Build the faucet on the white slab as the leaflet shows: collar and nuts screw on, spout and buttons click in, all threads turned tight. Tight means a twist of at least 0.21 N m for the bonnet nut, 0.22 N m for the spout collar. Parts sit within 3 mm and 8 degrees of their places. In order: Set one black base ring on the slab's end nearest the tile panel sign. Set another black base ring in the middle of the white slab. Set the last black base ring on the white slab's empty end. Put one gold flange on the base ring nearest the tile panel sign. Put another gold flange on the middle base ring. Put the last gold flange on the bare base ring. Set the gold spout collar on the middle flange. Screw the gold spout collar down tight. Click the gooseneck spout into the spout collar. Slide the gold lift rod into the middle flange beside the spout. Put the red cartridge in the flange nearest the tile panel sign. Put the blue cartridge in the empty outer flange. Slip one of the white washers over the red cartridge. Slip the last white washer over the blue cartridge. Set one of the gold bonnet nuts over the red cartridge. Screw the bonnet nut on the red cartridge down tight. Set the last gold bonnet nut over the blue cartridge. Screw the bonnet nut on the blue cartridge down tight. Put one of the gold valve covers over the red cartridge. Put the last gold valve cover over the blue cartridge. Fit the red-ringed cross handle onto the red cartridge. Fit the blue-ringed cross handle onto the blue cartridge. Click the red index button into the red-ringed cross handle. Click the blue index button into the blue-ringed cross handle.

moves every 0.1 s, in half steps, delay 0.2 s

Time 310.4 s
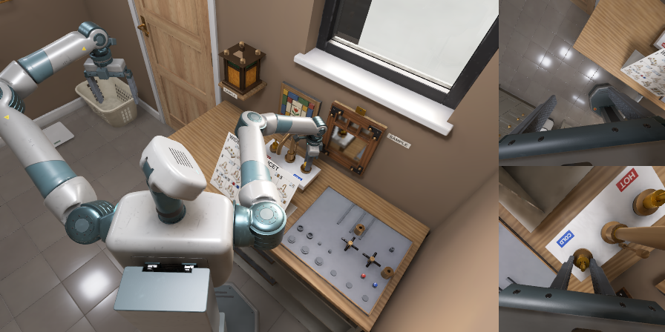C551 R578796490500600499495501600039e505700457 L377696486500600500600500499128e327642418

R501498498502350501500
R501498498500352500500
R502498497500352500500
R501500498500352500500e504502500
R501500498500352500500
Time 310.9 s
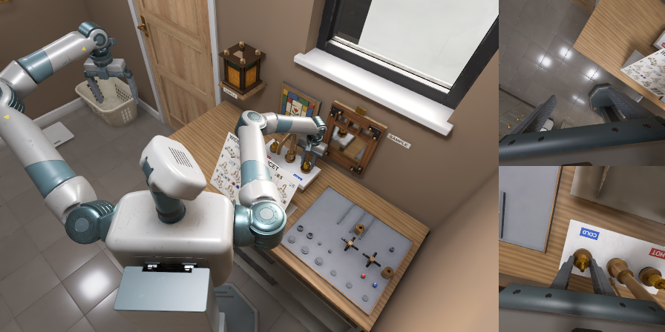C551 R578795490500600500408500540039e505700457 L377696486500600500600500499128e327642418

R501498498500358500500
R502498497500396500500
R502498497500440500500
hold
R501498498
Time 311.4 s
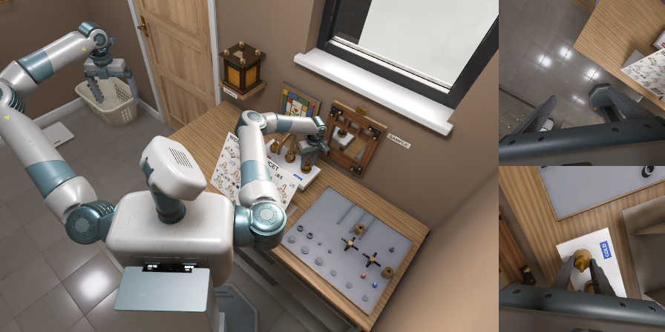C551 R578796490500600500408500462039e505699457 L377696486500600500600500499128e327643418

hold
hold
R499498497500508500461
R499498497500524500500
R499498497500562500500
R501498498502600501500
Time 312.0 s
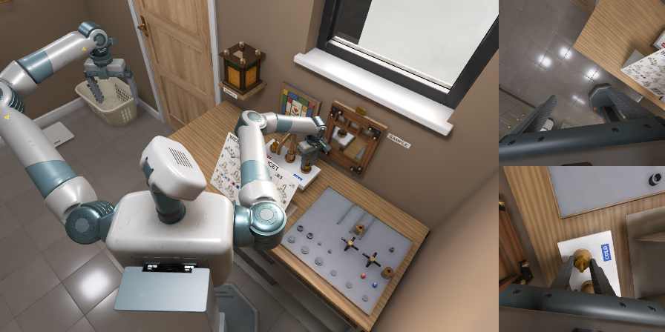C551 R578796490501600500410500457038e505699457 L377696486500600500600500499128e327643418

R501498498502630501500
R501498498500642500500
R504498498500648500500e511502502
R504498498500648500500
R504498498500650500500
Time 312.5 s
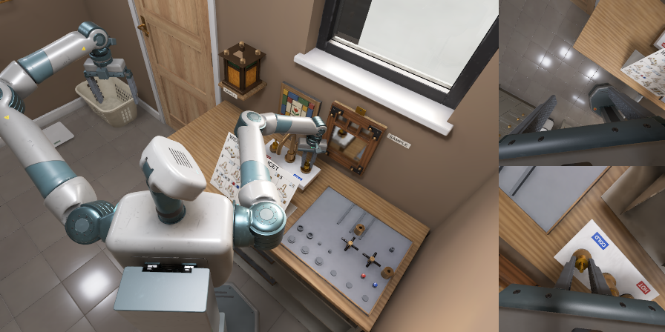C551 R578796490500600500402500518031e505700457 L377696486500600500600500499128e327643418

R504498498500650500500
R505498496500650500500
R505498496500650500500
R505498496500648500500
R506498494501648498500
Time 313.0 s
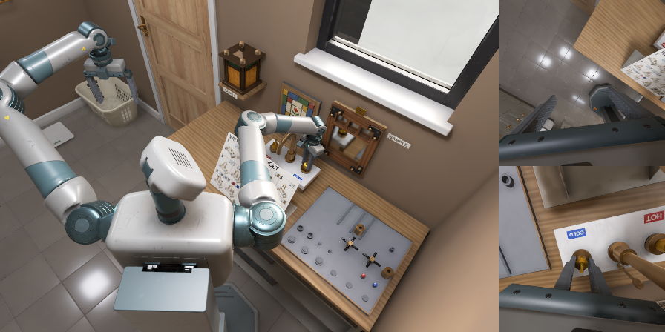C551 R578796491500600500463500593031e505700457 L377696486500600500600500499128e327643418

R506498494501650498500
R506498494500650500500e509500501
R507498493500650500500e509498501
R505498492498650499500
R505498492498650499500
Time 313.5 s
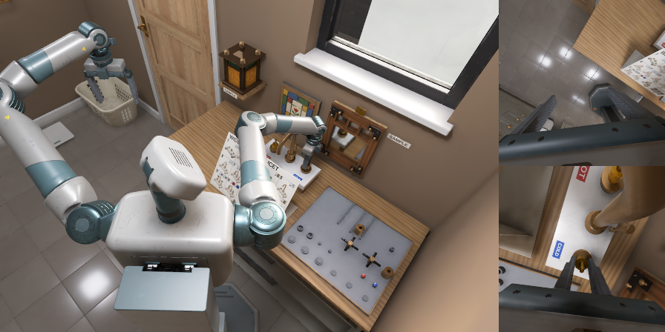C551 R578796491499600500567500574031e506700457 L377696486500600500600500499128e327642418

R505498492498650499500
R504498490498650499500
R504498490498650499500
R504496490497648501500
R502496489497642501500
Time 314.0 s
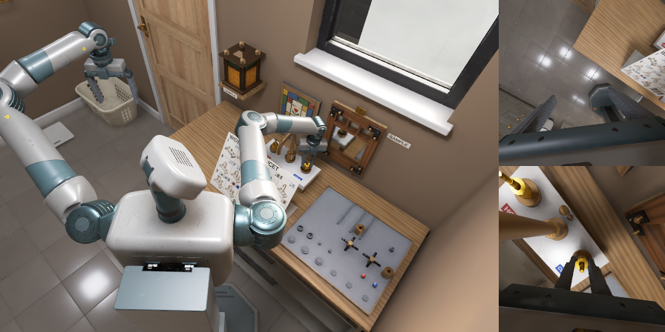C551 R578796491500600501600500492031e505700457 L377696486500600500600500499128e327642418

R501496491497604501500
R501496491
hold
R501496491499508502500
hold
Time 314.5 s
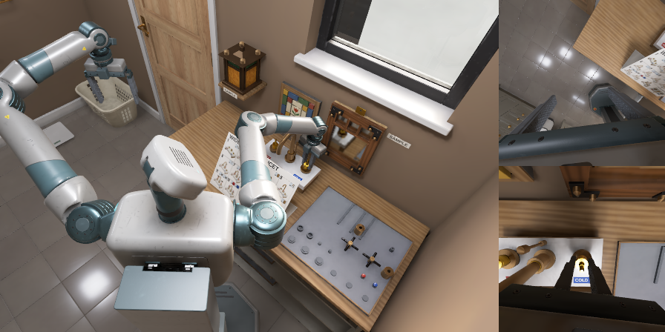C551 R579796491500600501560500420031e505700457 L378696486500600500600500499128e327642418

hold
hold
R501496491500490500510
R500496493500474500508
R500496493500436500500
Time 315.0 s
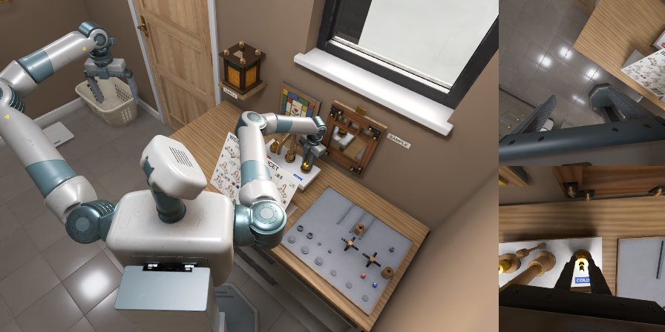C551 R579796491500600501559500419031e505700457 L377696486500600500600500499128e327642418

R499498497499398502500e509500501
R501500498497370501500
R501500498498358499500
R501500498500354500500
R501498498500352500500
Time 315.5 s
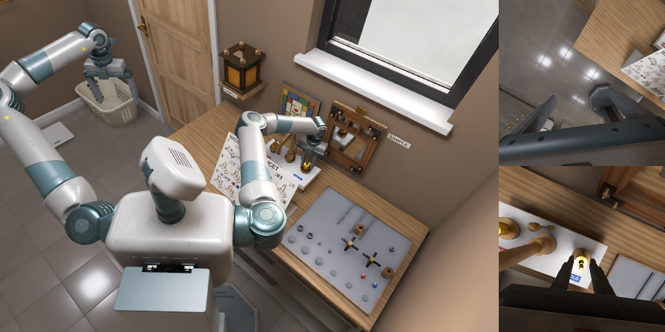C551 R578795490500600500592500461039e506700457 L377696486500600500600500499128e327642418

R500498496500352500500
R502498497500350500500e504500500
R501500498500350500500
R501500498500350500500
R501498498500352500500
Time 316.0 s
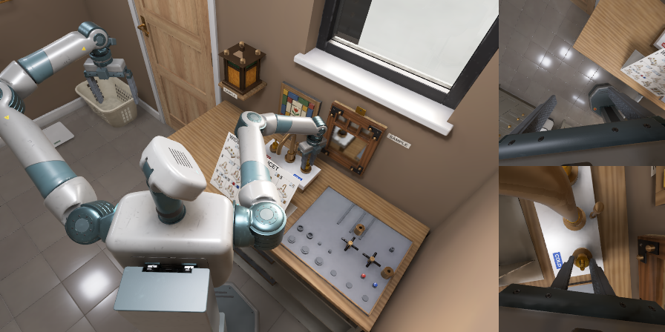C551 R578796490500600500576500565039e505700457 L377696486500600500600500499128e327643418

R501498498500352500500
R501498498500352500500
R499498497500350500500
R499498497500350500500e506498501
R500498496499352502500
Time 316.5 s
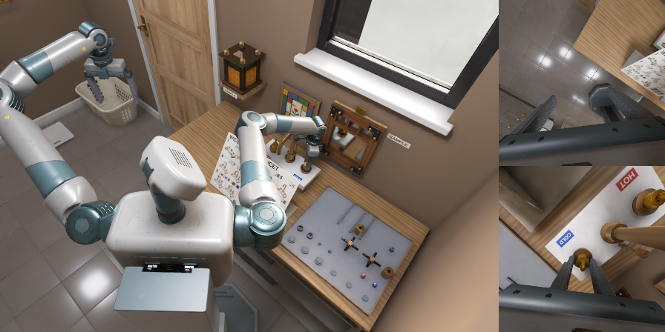C551 R578796490500600500495500600039e505700457 L377696486500600500600500499128e327643418

R501498498499352502500
R501500498499352502500
R501500498502350501500
R502498497502350501500
R502498497502352501500
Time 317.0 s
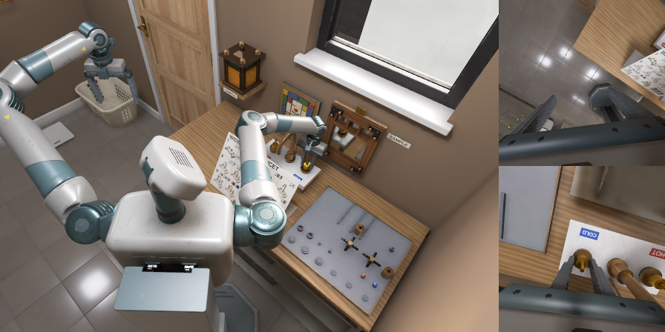C551 R578796490500600499413500549039e506699457 L377696486500600500600500499128e327642418

R501498498500358500500
R501498498500396500500
hold
R501498498500476500500
hold
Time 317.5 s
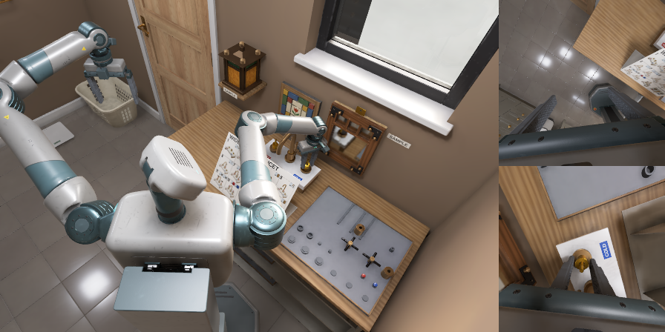C551 R578796490500600500408500462039e505700457 L377696486500600500600500499128e327642418

hold
hold
R500500496500510500461
R500500496500526500500e506494501
R502500497500562500500
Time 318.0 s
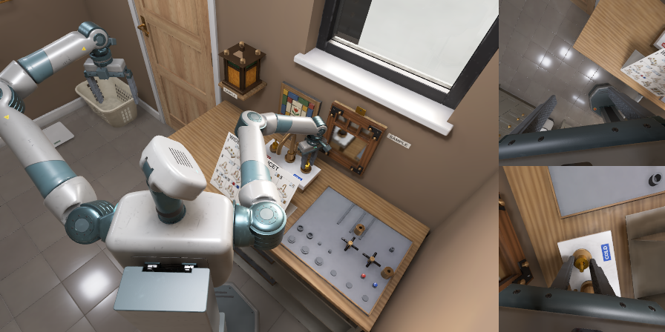C551 R578795490500600500410500456034e505700457 L377696486500600500600500499128e327642418

R502500497500600500500
R502500497500628500500
R502500497500642500500
R502498497500648500500
R504498498500650500500
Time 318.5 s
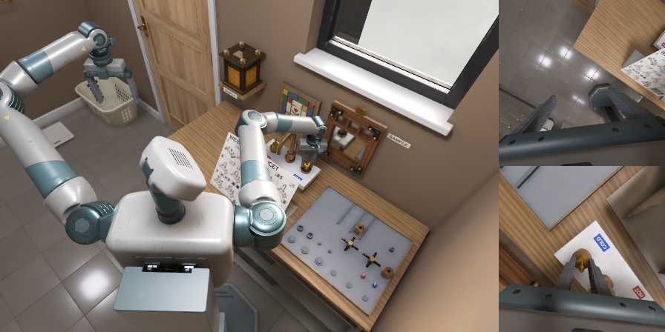C551 R578796490500600500402500518031e506699457 L377696486500600500600500499128e327643418

R504498498500650500500
R504498498500648500500
R505498496500648500500
R505498496500650500500
R505498496500650500500
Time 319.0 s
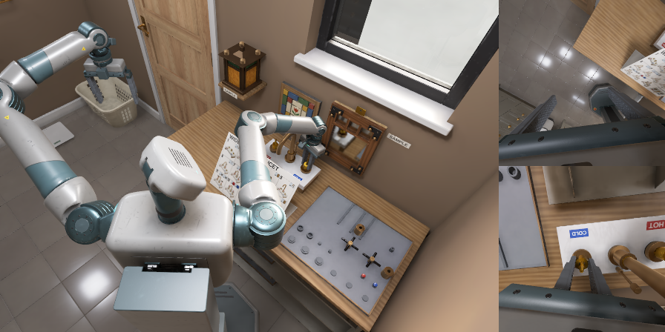C551 R578796491500600500454500589031e505699457 L377696486500600500600500499128e327643418

R506498494500650500500
R506498494500650500500
R506498494498650499500e503500499
R506498494498650499500e503500499
R505498492498648499500e503500499
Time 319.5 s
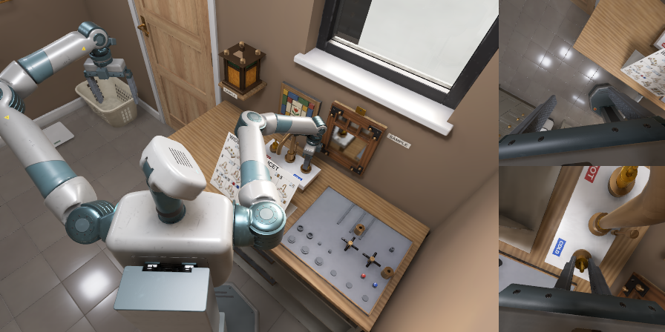C551 R578796491499600500559500581031e505700457 L377696486500600500600500499128e327643418

R505498492498648499500
R505498492498650499500
R504498490498650499500
R504498490497650501500
R504498490497650501500
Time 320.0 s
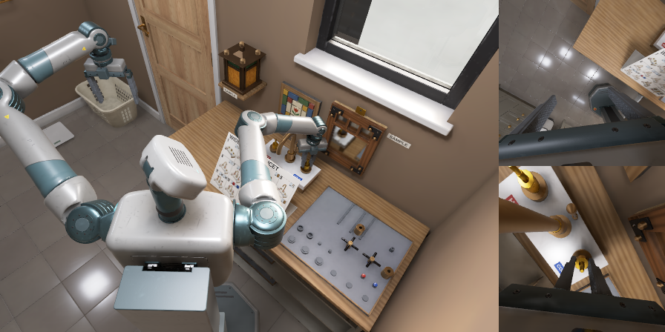C551 R578796491500600501600500503031e505699457 L377696486500600500600500499128e327642418

R502498489499642502500
R501498491499604502500
R501498491499560502500
hold
hold
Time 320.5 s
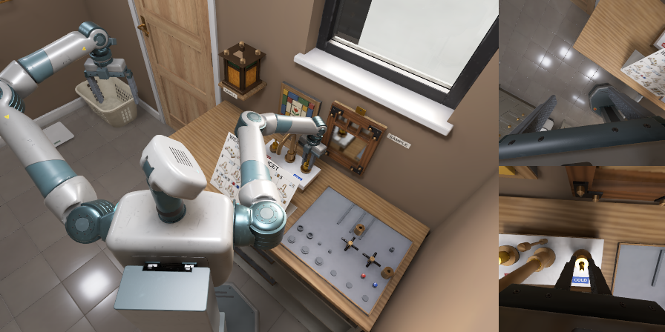C551 R578796491500600501564500423031e505700457 L377696486500600500600500499128e327642418

hold
hold
R501496491499490502510
R501496491499474502509
R501496494500436500500
R501498498500398500500
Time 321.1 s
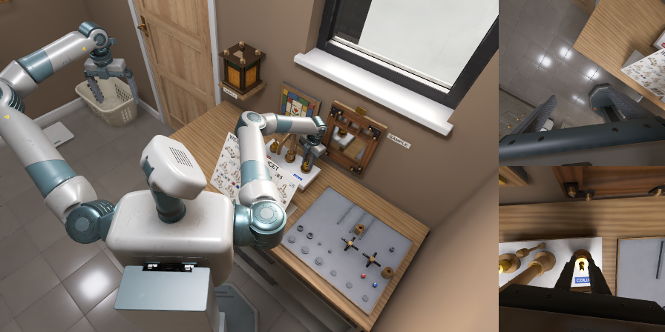C551 R579796490500600500560500420040e505700457 L377696486500600500600500499128e327642418

R500500500500370500500e504500500
R500500500500358500500
R501500498500354500500
R501498498500352500500
R499498497500352500500
